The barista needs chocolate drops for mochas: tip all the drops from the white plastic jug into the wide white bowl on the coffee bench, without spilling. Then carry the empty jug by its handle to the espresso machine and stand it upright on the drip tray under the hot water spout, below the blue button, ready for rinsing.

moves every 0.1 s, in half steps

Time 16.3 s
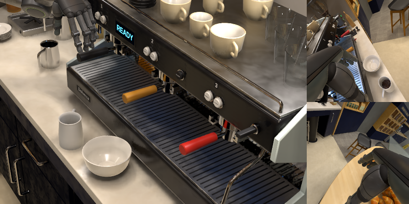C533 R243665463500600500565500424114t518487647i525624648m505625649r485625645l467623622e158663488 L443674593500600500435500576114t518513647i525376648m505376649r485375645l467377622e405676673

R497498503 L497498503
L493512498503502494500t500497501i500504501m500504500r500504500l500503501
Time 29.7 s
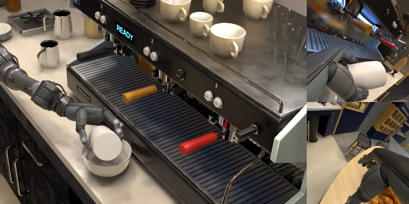C533 R243665463500600500565500424114t518487647i525624648m505625649r485625645l467623622e158663488 L472729541537536414407513466066t519486648i525400649m505405649r485408645l467394630e371724641

L495496515471500492500
L495494515471500492500t500478497i500512499r500501500
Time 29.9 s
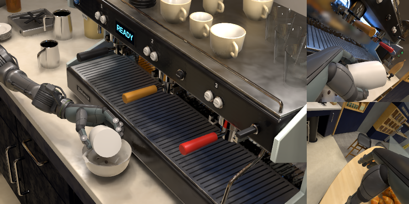C533 R243665463500600500565500424114t518487647i525624648m505625649r485625645l467623622e158663488 L471728542537528412407513465066t519486648i525400649m505405649r485408645l467394630e370726643

L495494515473500492500
L495492515473500492500
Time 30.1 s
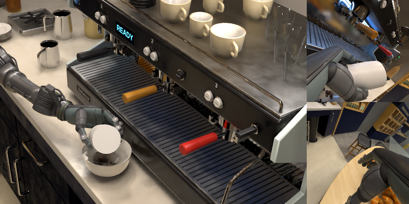C533 R243665463500600500565500424114t518487647i525624648m505625649r485625645l467623622e158663488 L471727542538520410408512464066t518486648i525400649m505405649r485408645l467394630e369727644

L494492514478500494500
L495494510483500497500
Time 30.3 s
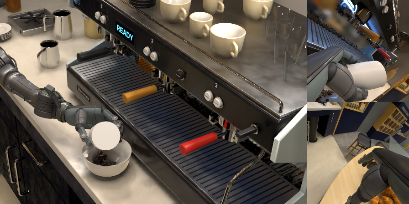C533 R243665463500600500565500424114t518487647i525624648m505625649r485625645l467623622e158663488 L471727543538513409408512463066t517486648i525400649m505405649r485408645l467394630e368728644

hold
hold
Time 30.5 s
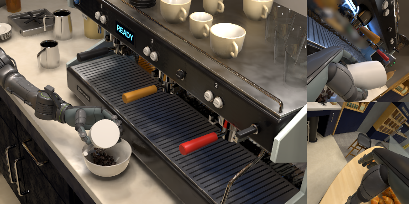C533 R243665463500600500565500424114t518487647i525624648m505625649r485625645l467623622e158663488 L471726544538509408408511463066t517486648i525400649m505405649r485408645l467394630e368728645

hold
hold
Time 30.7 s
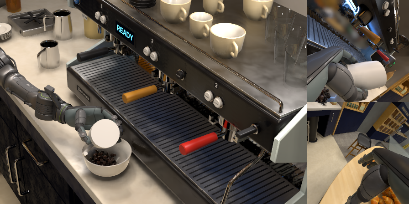C533 R243665463500600500565500424114t518487647i525624648m505625649r485625645l467623622e158663488 L471726544538509408408511463066t517486648i525400649m505405649r485408645l467394630e368728644

hold
hold
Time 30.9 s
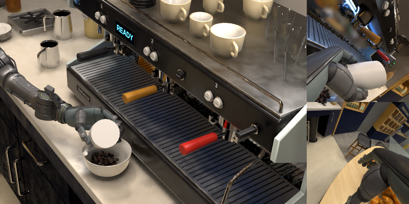C533 R243665463500600500565500424114t518487647i525624648m505625649r485625645l467623622e158663488 L471726544538509408408511462066t517486648i525400649m505405649r485408645l467394630e368728644

L497496503
hold
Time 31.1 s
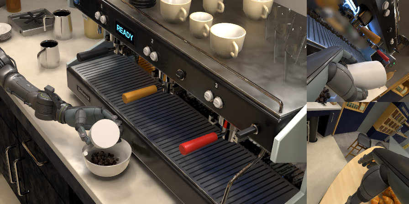C533 R243665463500600500565500424114t518487647i525624648m505625649r485625645l467623622e158663488 L471726544538509408408511462066t517486648i525400649m505405649r485408645l467394630e368728644

hold
L498496504
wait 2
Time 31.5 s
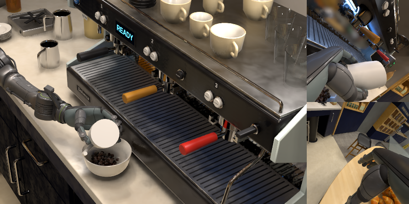C533 R243665463500600500565500424114t518487647i525624648m505625649r485625645l467623622e158663488 L470726544539509408408511462066t517486648i525400649m505405649r485408645l467394630e367728644

L501498501507500502500
L503500497514502503500
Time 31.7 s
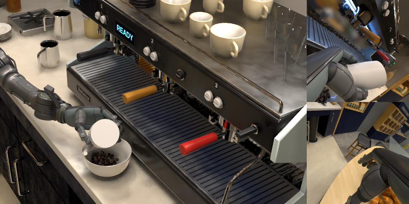C533 R243665463500600500565500424114t518487647i525624648m505625649r485625645l467623622e158663488 L471726544539510408408511462066t517486648i525400649m505405649r485408645l467394630e368728645

L503500492525502507500
L503502489531500510500
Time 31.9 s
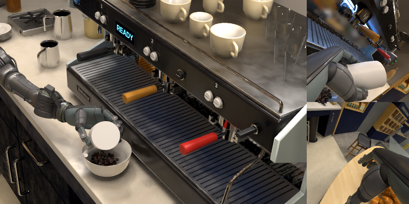C533 R243665463500600500565500424114t518487647i525624648m505625649r485625645l467623622e158663488 L471727543538516409408512464066t517486648i525400649m505405649r485408645l467394630e368727644

L505502485538500511500
L505502482542500513500
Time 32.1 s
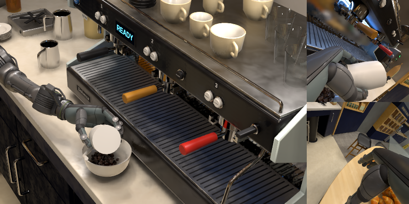C533 R243665463500600500565500424114t518487647i525624648m505625649r485625645l467623622e158663488 L471728542538526411407512464066t517486648i525400649m505405649r485408645l467394630e370726643

L504496480548502513500
L502494482549502515500
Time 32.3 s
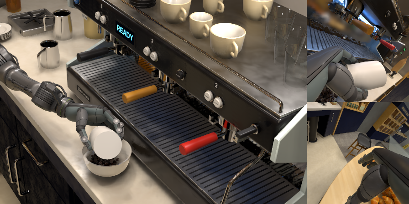C533 R243665463500600500565500424114t518487647i525624648m505625649r485625645l467623622e158663488 L472729540536539415407513466066t517486648i525400649m505405649r485408645l467394630e371723640

L493484496549502515500
L481478515548504513500
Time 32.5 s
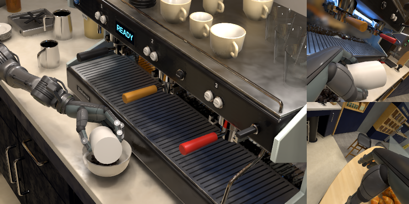C533 R243665463500600500565500424114t518487647i525624648m505625649r485625645l467623622e158663488 L472729539534552422406514468066t517486648i525400649m505405649r485408645l467394630e373720637

L472472534548506513500
L466470545548508513500
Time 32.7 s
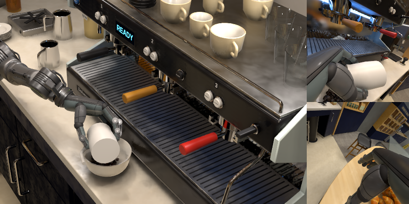C533 R243665463500600500565500424114t518487647i525624648m505625649r485625645l467623622e158663488 L470728541532561428406514471066t517486648i525400649m505405649r485408645l467394630e375719638

L464470550548508513500
L466474551548508513500
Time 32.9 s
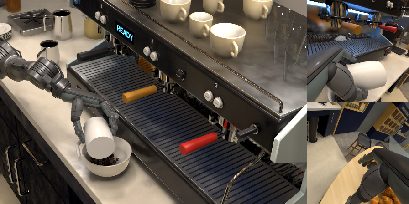C533 R243665463500600500565500424114t518487647i525624648m505625649r485625645l467623622e158663488 L466725546527574438404514475066t517486648i525400649m505405649r485408645l467394630e376718638

L467476553549508512500
L465478554549508512500
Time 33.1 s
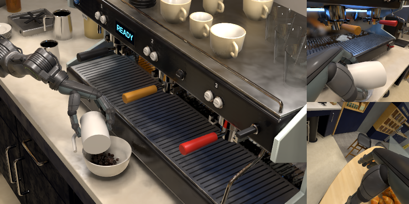C533 R243665463500600500565500424114t518487647i525624648m505625649r485625645l467623622e158663488 L463724550523583449403514480066t517486648i525400649m505405649r485408645l467394630e378716639

L465482554549506512500
L467484555549506512500
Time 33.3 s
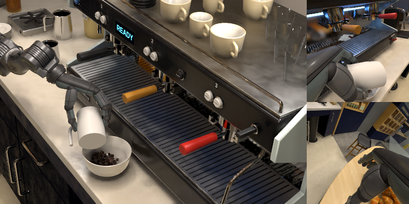C533 R243665463500600500565500424114t518487647i525624648m505625649r485625645l467623622e158663488 L460723555519590461402514484066t517486648i525400649m505405649r485408645l467394630e379714638

L468488554549506509500
L470492553549506509500
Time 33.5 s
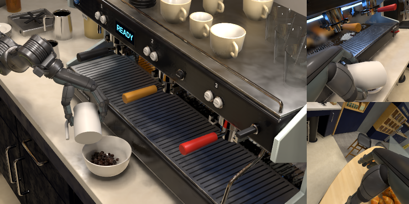C533 R243665463500600500565500424114t518487647i525624648m505625649r485625645l467623622e158663488 L458722559516594470402513486066t517486648i525400649m505405649r485408645l467394630e380713637

L469498548549506509500
L471504546549506509500
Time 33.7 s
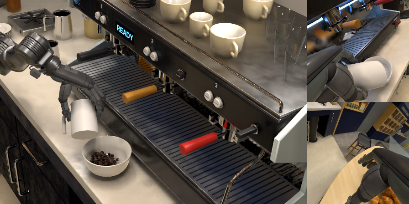C533 R243665463500600500565500424114t518487647i525624648m505625649r485625645l467623622e158663488 L454722565513598487401512491066t517486648i525400649m505405649r485408645l467394630e380712635

L473510541549506509500
L476516542551506507500
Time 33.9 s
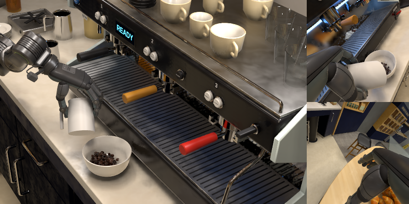C533 R243665463500600500565500424114t518487647i525624648m505625649r485625645l467623622e158663488 L452723569510599501401510494066t517486648i525400649m505405649r485408645l467394630e379712633

L477522537551506507500
L479526536549506506500
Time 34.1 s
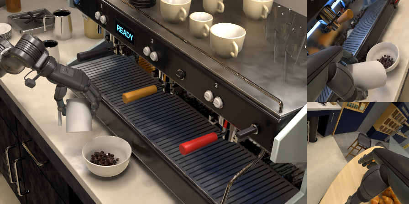C533 R243665463500600500565500424114t518487647i525624648m505625649r485625645l467623622e158663488 L450725573508598515400509498066t517486648i525400649m505405649r485408645l467394630e377712630

L482530533549506506500
L485536531549506506500
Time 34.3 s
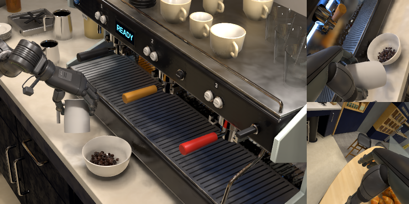C533 R243665463500600500565500424114t518487647i525624648m505625649r485625645l467623622e158663488 L448727576507595529400507501066t517486648i525400649m505405649r485408645l467394630e376712627

L486542529551506505500
L488548528549506503500
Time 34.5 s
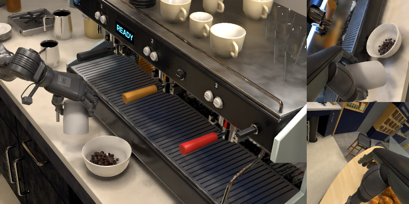C533 R243665463500600500565500424114t518487647i525624648m505625649r485625645l467623622e158663488 L447730579506590542400505503066t517486648i525400649m505405649r485408645l467394630e373713625

L489552526547506503500
L493556525545506502500
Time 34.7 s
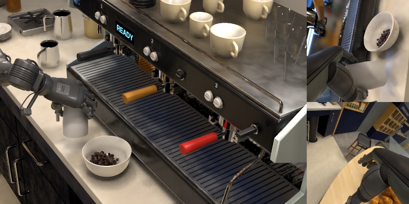C533 R243665463500600500565500424114t518487647i525624648m505625649r485625645l467623622e158663488 L446734582506583555400503506066t518486648i525400649m505405649r485408645l467394630e370714622

L494556522541506503500
L496554520535506503500
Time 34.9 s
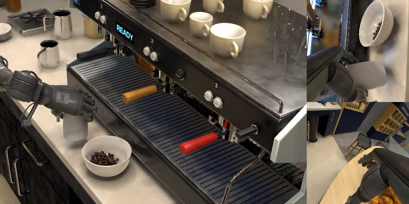C533 R243665463500600500565500424114t518487647i525624648m505625649r485625645l467623622e158663488 L445739584506576565400501507066t518486648i525400649m505405649r485408645l467394630e368715620

L497548514525504501500
L500540511518502499500
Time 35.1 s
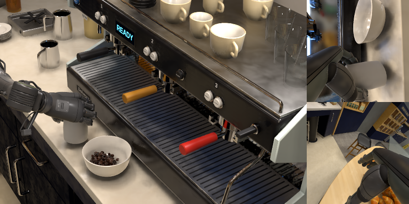C533 R243665463500600500565500424114t518487647i525624648m505625649r485625645l467623622e158663488 L445743585506570571400500509066t518486648i525400649m505405649r485408645l467394630e366716619

L498530507511502500500
L500522506t501481498i500511499m500507499
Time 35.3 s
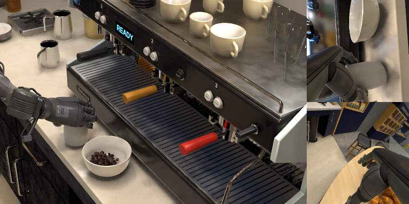C533 R243665463500600500565500424114t518487647i525624648m505625649r485625645l467623622e158663488 L445746586507567574400500509066t518486648i525400649m505405649r485408645l467394630e365716618

L500512506t500491500i500505500m500503500
Lt500501500i500499500m500499500
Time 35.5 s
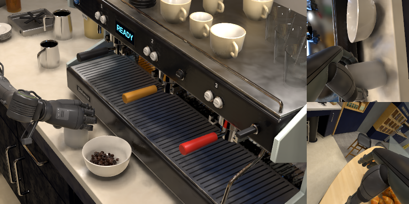C533 R243665463500600500565500424114t518487647i525624648m505625649r485625645l467623622e158663488 L445748586507566575400499510066t518486648i525400649m505404649r485408645l467394630e365716618

Lr500499500l500499500
Li500499500m500499500
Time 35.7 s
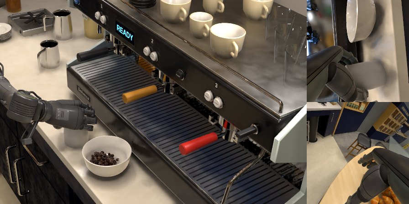C533 R243665463500600500565500424114t518487647i525624648m505625649r485625645l467623622e158663488 L445748586507566575400499510069t518488648i525399649m505404649r485408645l467394630e365716618

Lt500500499i500499500m500499500r500498500l500498499
Lt500501500i500498500m500498500r500497500l500497499
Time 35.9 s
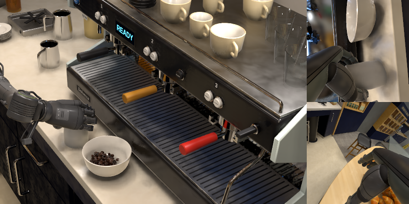C533 R243665463500600500565500424114t518487647i525624648m505625649r485625645l467623622e158663488 L445748586507566575400499510070t518488648i525398649m505403649r485408645l467394630e365716618

Lt500506500i500494500m500494500r500493500l500494498
L500498503t500509500i500492500m500490500r500487500l499491497
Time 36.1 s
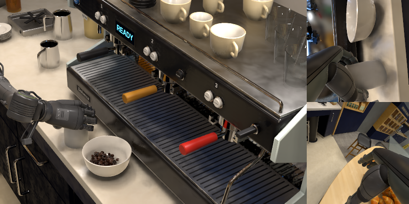C533 R243665463500600500565500424114t518487647i525624648m505625649r485625645l467623622e158663488 L445748586507566575400499510074t518490648i525395649m505401649r485404645l467391629e365716618

Lt500510500i500490500m500488500r500484500l499490496
Lt500509500i500491500m500489500r500486500l499491496
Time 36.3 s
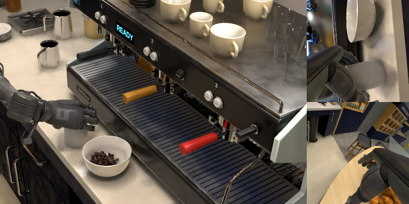C533 R243665463500600500565500424114t518487647i525624648m505625649r485625645l467623622e158663488 L445748586507566575400499510088t518496648i525389649m504393650r485394645l467386627e365716618

Li500495500l500494497
Li500499500l500498499
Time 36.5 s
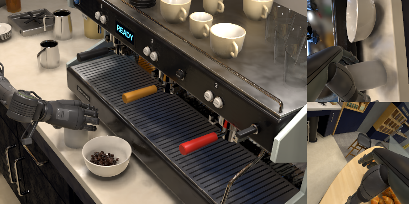C533 R243665463500600500565500424114t518487647i525624648m505625649r485625645l467623622e158663488 L445748586507566575400499510099t518502648i525384649m504387650r485387645l467381625e365716618

Li500502500
Li500503500l500502501
L500482494500502500500
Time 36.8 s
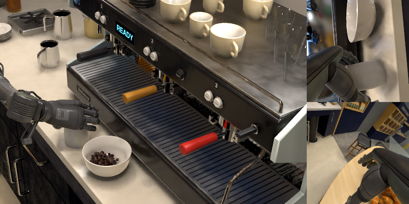C533 R243665463500600500565500424114t518487647i525624648m505625649r485625645l467623622e158663488 L445748586507566575400499510099t518502648i525386649m504386650r485386645l467381625e365716618

L499458482500504500500l500502501
L499428482500514503500l500502501
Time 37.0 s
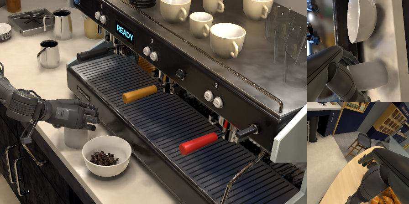C533 R243665463500600500565500424114t518487647i525624648m505625649r485625645l467623622e158663488 L445745585507566575401499511098t518502648i525387649m504386650r485386645l467383625e365715617

L500408492500524508500l500502501
L500410511498536510500
